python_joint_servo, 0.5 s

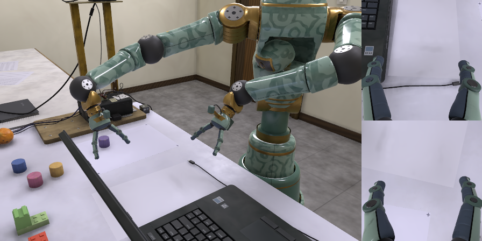R joints 50 70 -55 49 119 -76 -2, 389 -457 114, 27 49 -83, 85 -52 -4, 83, tips 0 -50 96, 0 49 97. L joints 84 -10 -114 94 -152 55 -5, 332 -222 116, 47 -52 -71, -74 -67 0, 83, tips 0 50 96, 0 -49 97. Torso joints 378. Camera 1028 -155 500, -90 -17 -41, -18 98 0
right.servo_j([0.874, 1.216, -0.954, 0.850, 2.077, -1.323, -0.028])
right.gripper.move(0.083)
right.move_thumb(0.000, -0.050, 0.096)
right.move_index(0.000, 0.049, 0.097)
left.servo_j([1.465, -0.169, -1.990, 1.645, -2.648, 0.958, -0.082])
left.gripper.move(0.083)
left.move_thumb(0.000, 0.050, 0.096)
left.move_index(0.000, -0.049, 0.097)
torso.move(0.378)

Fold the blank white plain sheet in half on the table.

right.servo_j([0.796, 1.201, -0.795, 0.864, 1.994, -1.356, -0.004])
left.servo_j([1.428, -0.150, -1.945, 1.649, -2.661, 0.986, -0.138])
torso.move(0.366)
